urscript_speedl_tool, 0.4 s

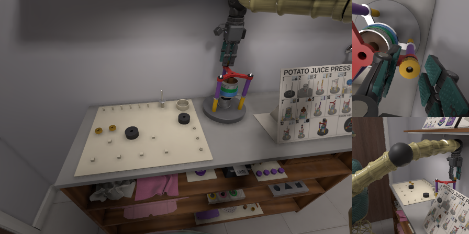R 236 290 730, 0 100 -1, 0 1 100, 39. Base. Head -3 41. Camera 526, 0 66 75, 100 0 0

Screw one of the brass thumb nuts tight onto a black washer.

speedl(in_tool([-0.001, 0.000, -0.002, -0.01, 0.01, -1.99]), a=5)
rq_move(166)
set_base([0.000, 0.000, 0.000])
set_head([0.00, 0.00])
